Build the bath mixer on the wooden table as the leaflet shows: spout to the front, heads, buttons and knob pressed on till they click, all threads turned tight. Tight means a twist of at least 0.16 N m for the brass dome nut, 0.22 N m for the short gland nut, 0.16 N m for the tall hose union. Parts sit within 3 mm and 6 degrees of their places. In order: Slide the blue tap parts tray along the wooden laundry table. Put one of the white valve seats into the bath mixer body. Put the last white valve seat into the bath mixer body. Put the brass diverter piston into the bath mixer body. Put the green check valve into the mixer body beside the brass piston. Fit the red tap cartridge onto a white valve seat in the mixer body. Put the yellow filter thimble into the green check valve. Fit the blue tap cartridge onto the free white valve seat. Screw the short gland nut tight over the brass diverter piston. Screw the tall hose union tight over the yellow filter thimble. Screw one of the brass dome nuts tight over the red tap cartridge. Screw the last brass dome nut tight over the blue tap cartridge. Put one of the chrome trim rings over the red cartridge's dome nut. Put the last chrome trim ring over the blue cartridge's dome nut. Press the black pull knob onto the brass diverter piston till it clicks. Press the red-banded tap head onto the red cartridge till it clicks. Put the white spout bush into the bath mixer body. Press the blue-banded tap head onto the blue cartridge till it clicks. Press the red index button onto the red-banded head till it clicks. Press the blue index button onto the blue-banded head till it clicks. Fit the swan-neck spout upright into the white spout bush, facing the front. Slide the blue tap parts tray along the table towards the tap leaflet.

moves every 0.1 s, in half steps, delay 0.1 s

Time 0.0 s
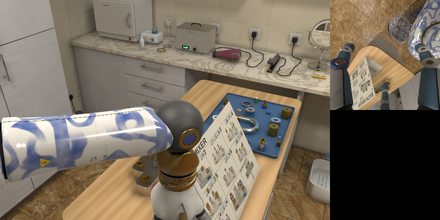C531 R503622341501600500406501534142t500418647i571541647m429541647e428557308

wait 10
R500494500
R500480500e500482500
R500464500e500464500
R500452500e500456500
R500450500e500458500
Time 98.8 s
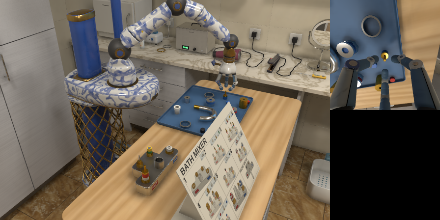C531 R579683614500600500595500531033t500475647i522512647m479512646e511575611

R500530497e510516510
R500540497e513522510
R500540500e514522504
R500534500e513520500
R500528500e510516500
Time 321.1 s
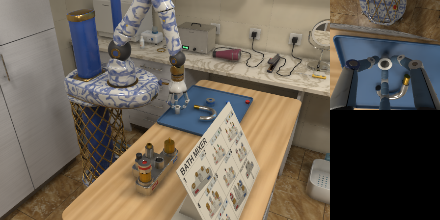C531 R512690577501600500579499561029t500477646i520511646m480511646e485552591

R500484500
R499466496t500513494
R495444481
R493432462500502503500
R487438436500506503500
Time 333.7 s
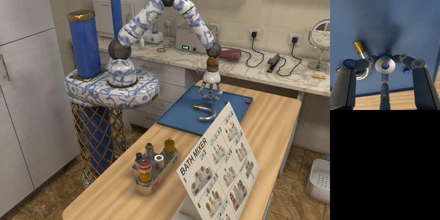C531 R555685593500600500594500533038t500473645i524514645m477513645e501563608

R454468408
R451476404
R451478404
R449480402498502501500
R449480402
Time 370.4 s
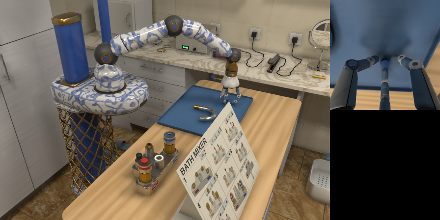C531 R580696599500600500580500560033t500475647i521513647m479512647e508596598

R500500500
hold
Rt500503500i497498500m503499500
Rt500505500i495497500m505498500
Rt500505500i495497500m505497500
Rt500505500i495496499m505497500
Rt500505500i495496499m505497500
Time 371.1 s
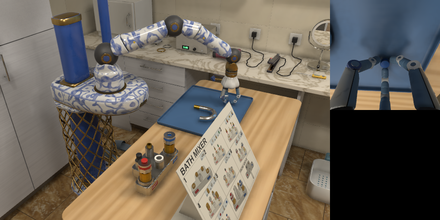C531 R580696599500600500580500560024t500480647i517510647m482511647e508596598

Rt500505500i495497500m505497500
Rt500503499i496498498m504497498
Rt500507496i490495494m509494494
Rt500510494i486492491m514492491
Rt500511494
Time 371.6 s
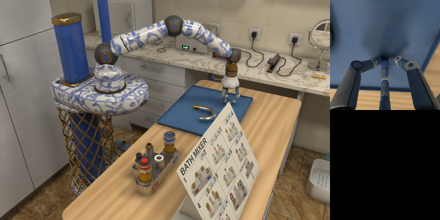C531 R580696599500600500580500560018t500482647i515509647m485509647e508596598

R499496498
R497484497
R492468491
R476458468
R459456443498502501500
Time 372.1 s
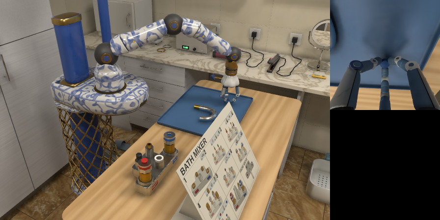C531 R580693598501600500580499560017t500483646i514508646m485508646e507593598

R447460425498504501500
R441466417501506502500
R436472411501506502500
R436476411498506501500
R434476412
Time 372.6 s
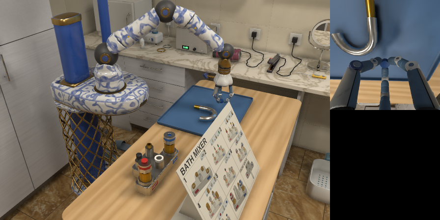C531 R566683579501600501582499557017t500483646i514508646m485508646e498576589

R437476412500504503500e466460468
R437476412500506503500
R437476412500506503500
R437476412501506502500
R437476412500506500500
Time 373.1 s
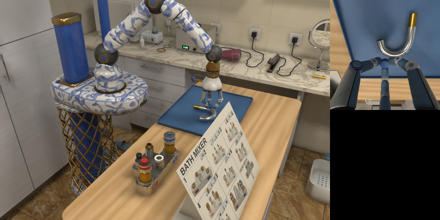C531 R549677555500600500585500553017t500483646i514508646m485508646e488565579

R437476412498506501500
R437476412498506501500
R437476412
R437476412501504502500
R437476412501506502500
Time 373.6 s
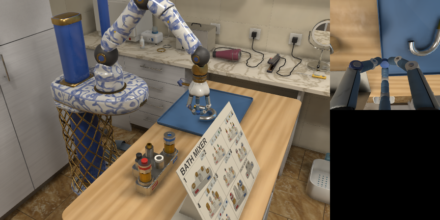C531 R532670531501600500587500549017t500483646i514508646m485508646e478558569

R437478409498506501500
R438478411498506501500e479496474
R437476412500506500500
R438478414500506500500
R439480415
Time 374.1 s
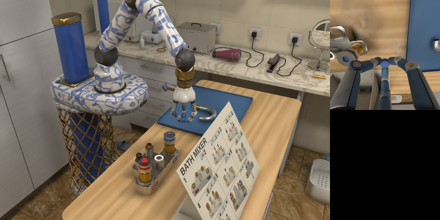C531 R515664508500600500590500544017t500483646i514508646m485508646e471556560

R447488425498504501500
R457496440498504501500
R471504461
R485510479
R494508492
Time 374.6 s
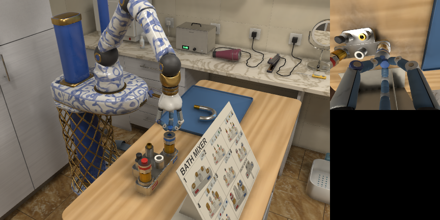C531 R502662490500600500591500541017t500483646i514508646m485508646e467558551

hold
R500500500
hold
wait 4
R500502500
R503506500
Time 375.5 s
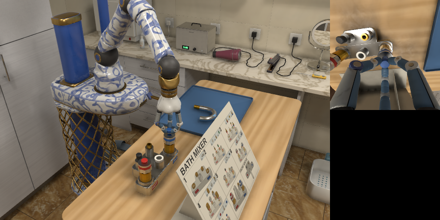C531 R501663489500600500591500541017t500483646i514508646m485508646e467559550

R503506500
R503506500
R500508500
R500508500
R500508500
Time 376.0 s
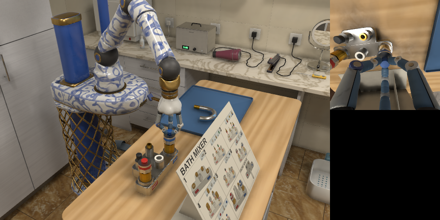C531 R501665489500600500591500541017t500483646i514508646m485508646e468560550

R498508501
R498510501
R500508500
hold
Ri488493494m513492493
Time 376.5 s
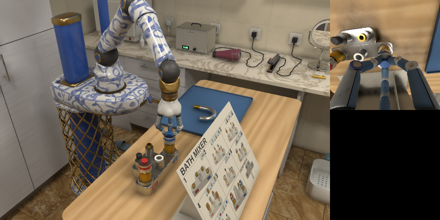C531 R501667489500600500591500541017t500483646i514508646m486508646e468560549

hold
hold
R500500500
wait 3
Rt500506497i492495496m508495496
Rt500501500i499499500m501499500
Rt500499500i501500500m499500500
Rt500499500i501501500m499501500
Rt500498500i502501500m498501500
Rt500498500i502502500m498502500
Rt500497500i503502500m497502500
Rt500497500i503502500m497502500
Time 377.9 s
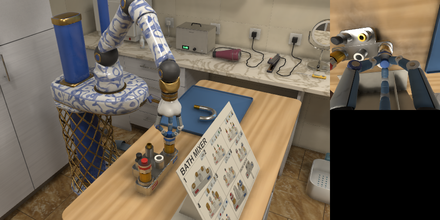C531 R501667489500600500591500541023t500480646i517509646m483510646e468560549

Rt500497500i503502500
hold
R500496500t500500499m498501500
R500488500t500501500
R499482498m499500500
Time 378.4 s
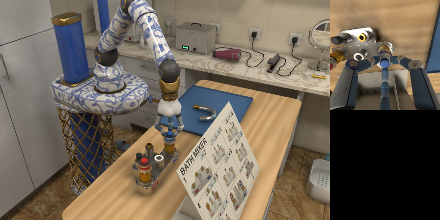C531 R501666489500600500591500541029t500477646i520511646m480511646e468560549

R499480498t500500501
R499486498
R499494498
hold
Rm500500501
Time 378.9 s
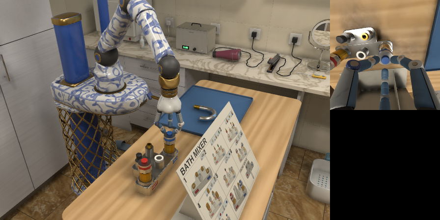C531 R501663488500600500591500541029t500477647i520511646m480511646e467559550

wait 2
Rt500505500i497498501m504498500
Rm505497500
R500504500t500505500i496498500m505497500
R500510500t500505500i495497500m505497500
R500514500t500505500i495497500m505497500
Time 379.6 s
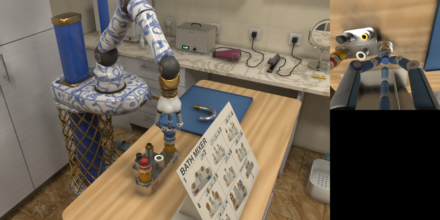C531 R501663488500600500591500541020t500483647i517510647m484509647e467559550

R500512500t500505500i495497500m505497500
R500498500t500505500i495497500m505497500
R500488500t500503498i495498497m505498497
R500488500t500505497i492496495m508496495
Rt500506497i491495495m509495495
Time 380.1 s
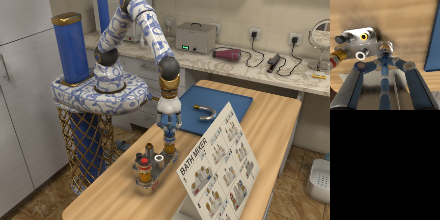C531 R501663488500600500591500541005t500490646i510506646m491505646e467559550

Rt500506498i493495497m508495497
Rt500499502i502501503m498501503
Rt500502502i500500503m501500502
Rt500503501i498499502m503499501
Rt500495500i504502500m495503500
Rt500488499i509505499m490505499
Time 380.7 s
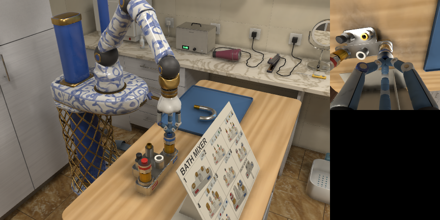C531 R501663488500600500591500541001t500492647i508504647m493504647e467559550

Rt500486499i512507499m487507499
Rt500490500
hold
hold
hold
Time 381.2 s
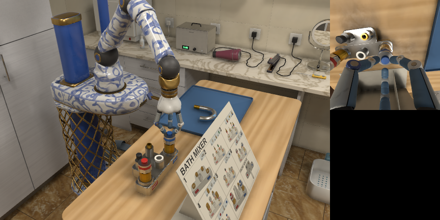C531 R501663488500600500591500541028t500477647i519511646m481511646e467559550

hold
Rt500504500i497498500m503498500
R500500500502500499500t500505500i496498500m504498500
R500502500t500505500i496498500
R500508500t500505500i496498500m504498500
R500510500t500505500i496498500m504498500
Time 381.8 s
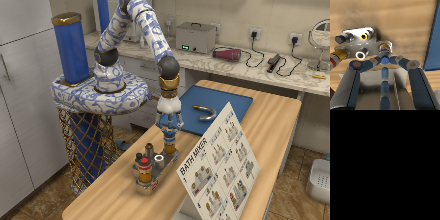C531 R501663488500600500591500541021t500482647i516509646m483510646e467559550

R500510500t500505500i496498500m504498500
R500510500t500505500i496498500m504498500
R500508500t500500499i500499500m504497500
R501498502t500503498i497498498m503498498
R501486502t500506497i493495496m506496496
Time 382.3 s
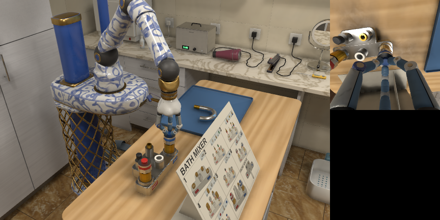C531 R501665488500600500591500541013t500486647i514508647m488507647e468560549

R500486500i493496496
Ri494497497m504497497
Rt500503499i496498498m504498498
Rt500500502i501501503m499501503
Rt500501502
Rt500502502i500500503m500500503
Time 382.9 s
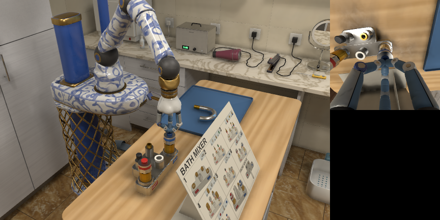C531 R501663488500600500591500541001t500492645i507504644m492505644e467559550

Rt500504501i497498501m503498501
R501496502t500494500i503502500m497502500
R505484506t500488499i509505499m491505499
R508476514500502500500t500483499i514508499m486507499
R517482525500512500500t500482500i516509500m484509500
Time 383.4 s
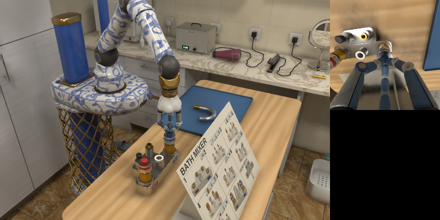C531 R502662489500600500591500541008t500488647i510506646m489506646e467559550

R525494534500522500500t500487500i512507501m488507501
R528502534500530500500
R526506533500536500500t500497500
R524508532501538502500i502501500
R522510534501538502500
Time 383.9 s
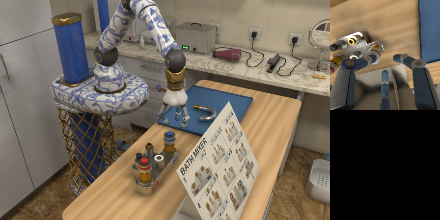C531 R508660497500600500598500521045t500469647i526515647m474515647e469557556

R524510532500538500500
R524510532500538500500
R524512532500538500500
R524512532500538500500
R522512531500538500500
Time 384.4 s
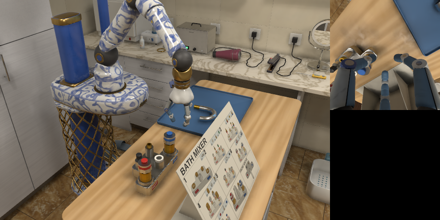C531 R514663506500600500599500485046t500469647i527516647m473516647e473557561

R522512531500536500500
R524512532500538500500
R524512532500538500500
R524512532500538500500
R524512532502538499500
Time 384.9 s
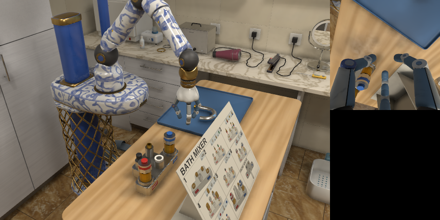C531 R520667514500600500587500452046t500469647i528516647m473516647e477558566

R524512532500536500500
R525512531500536500500e521510526
R525512531500538500500e521510526
R522512531500538500500e519510526
R522512531500538500500
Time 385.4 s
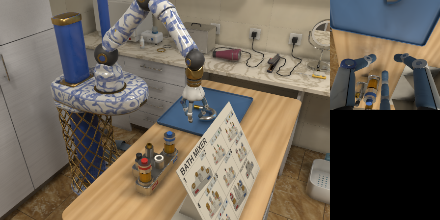C531 R527670523500600500565500424046t500469647i528516647m473516647e482561573

R522512531500538500500
R524512532500538500500
R522512531500538500500
R524512532500538500500
R524512532500536500500
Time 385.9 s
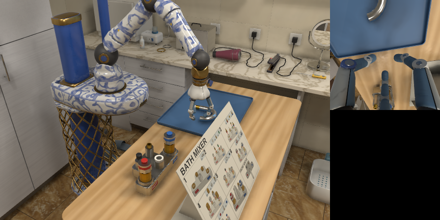C531 R533673531500600500534500406046t500469647i528516647m473516647e487564579

R524512532500538500500
R522512531500538500500
R524512532500538500500
R525510531500538500500
R524512532500538500500
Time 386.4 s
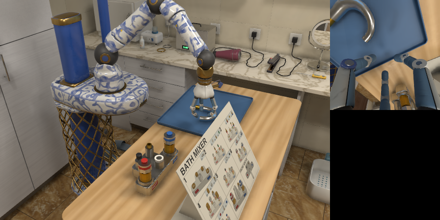C531 R540677540500600500499500400046t500469647i528516647m473516647e491567586

R522512531500538500500
R522512531500538500500
R524512532499536498500
R524512532499536498500
R522512531500538500500
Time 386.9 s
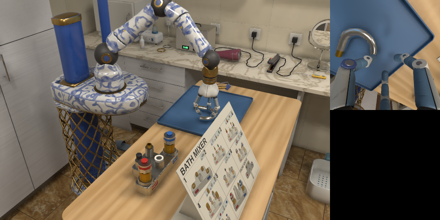C531 R546680549500600500465500406046t500469647i528516647m473516647e495572593

R522512531500538500500
R522512531500538500500
R524512532500538500500e512526531
R525512531500538500500
R525512531500538500500
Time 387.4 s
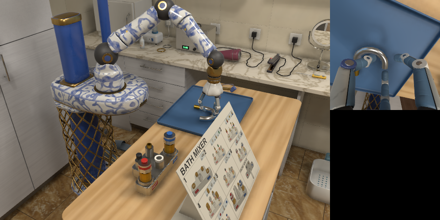C531 R552683557500600500434500425046t500469647i528516647m473516647e498578600

R521512529500532500500
R517510525500518500500
R512506518
R506502508
R501500502
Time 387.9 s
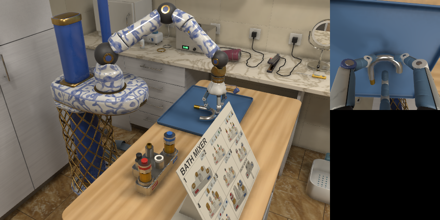C531 R558686564499600500419499442046t500469647i528516647m473516647e500583605

hold
hold
hold
R496518498
R495538497500502500500
R497544497
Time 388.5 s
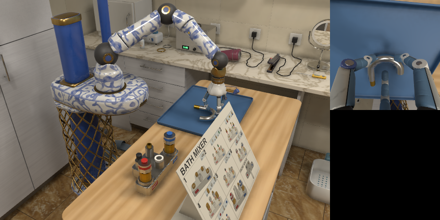C531 R557689564499600500419500442046t500469647i528516647m473516647e501584605

R500540500
R498530501
R500520500
R500510500
hold
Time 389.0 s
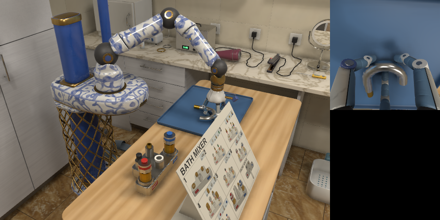C531 R557697564500600500419500442046t500469647i527516646m473516647e504588604

Rm499500500
hold
hold
R498498501
R498494501
R500492500
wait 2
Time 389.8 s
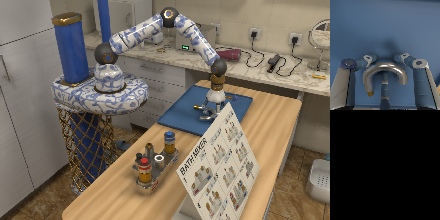C531 R557696564500600500418500442047t500469647i528516647m473515647e503588604

hold
Rt500501500i498499500m509495502
hold
Ri499499500m510495501
Rm512493498
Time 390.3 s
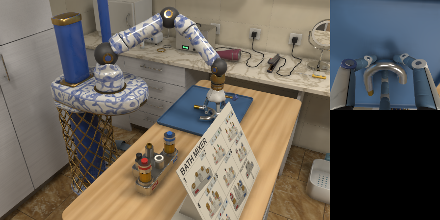C531 R557696564500600500419500442040t500469647i526515647m479512649e503588604

Rm514492497
Rm514492496
Rt500501500i499501500m515491494
Rt500503499i497502499m515491492
Rt500505499i494503499m514492493
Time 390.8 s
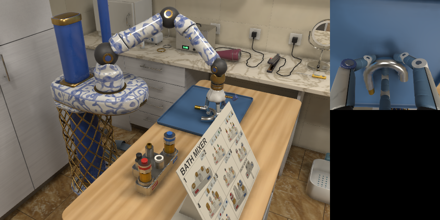C531 R557696564500600500419500442037t500468647i529514647m487508649e503588604

Rt500507498i491504498
Rt500509498i489504498
Rt500510497i487504497
R501500502499498498500
R509500511500488497500
R518498522502476499500
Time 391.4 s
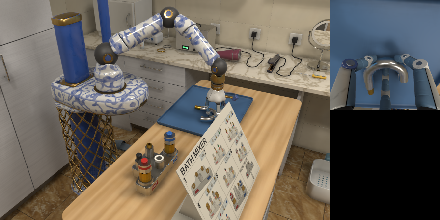C531 R557696564500600500419500442036t500471647i527518647m487510649e503588604

R523498528500468500500
R525498531500464500500
R523498535499464498500
R520498535500464497500
R517498537500464497500e498502514
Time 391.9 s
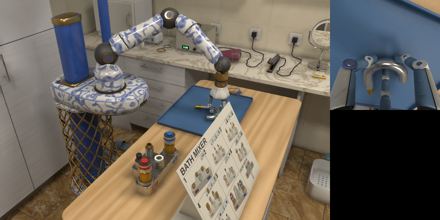C531 R563696572500600500438500421036t500471646i526519647m486510650e503589606

R514498540500464497500
R510498541500464497500
R509496539502464496500
R506494539502464496500
R503492539502464493500
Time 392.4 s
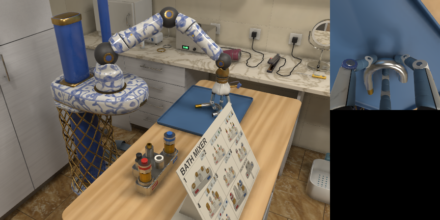C531 R567695582502600500469501405036t500471646i526519647m486510650e502588609

R499490540504466489500
R495488535506468485500
R491482530509470482500
R489476524514474479500
R487470518517478476500
